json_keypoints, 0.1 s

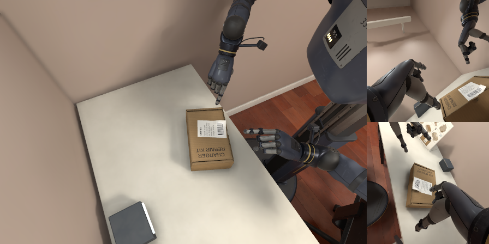R 364 -81 179, -3 -5 -100, 36 93 -6, 72, tips 15 -12 123, 15 106 124, 7 44 75, -10 40 66, -21 39 60. L 292 142 196, 85 -20 -49, -48 10 -87, 72, tips 15 12 123, 15 -106 124, 6 -44 74, -10 -41 66, -21 -39 60. Base. Camera 511 423 776, 0 -52 -85, -100 1 0
{"right": {"points": [367.3, -75.0, 298.5, 347.8, -124.1, 181.4, 380.6, -38.6, 176.0], "thumb": [14.7, -11.8, 123.1], "index": [15.1, 106.0, 123.6], "middle": [6.6, 43.8, 74.8], "ring": [-10.3, 40.1, 66.2], "little": [-21.2, 39.2, 59.8]}, "left": {"points": [190.3, 165.9, 254.9, 269.7, 147.0, 155.7, 314.0, 137.4, 235.5], "thumb": [15.3, 12.2, 123.0], "index": [15.1, -105.6, 123.6], "middle": [6.5, -43.6, 74.3], "ring": [-9.8, -40.7, 66.3], "little": [-21.4, -38.7, 60.0]}, "base": [0.0, 0.0, 0.000]}

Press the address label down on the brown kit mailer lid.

{"right": {"points": [356.7, -58.1, 271.3, 338.9, -110.0, 155.1, 367.8, -23.2, 148.2], "thumb": [14.8, -11.8, 123.2], "index": [15.9, 105.9, 123.6], "middle": [6.2, 43.6, 74.9], "ring": [-10.4, 40.2, 66.6], "little": [-21.4, 39.4, 60.2]}, "left": {"points": [190.3, 165.9, 255.1, 269.7, 147.0, 155.9, 314.1, 137.4, 235.8], "thumb": [15.4, 12.4, 123.3], "index": [15.1, -105.8, 123.5], "middle": [6.5, -42.7, 73.8], "little": [-21.2, -38.6, 60.0]}, "base": [-0.2, 0.0, 0.000]}
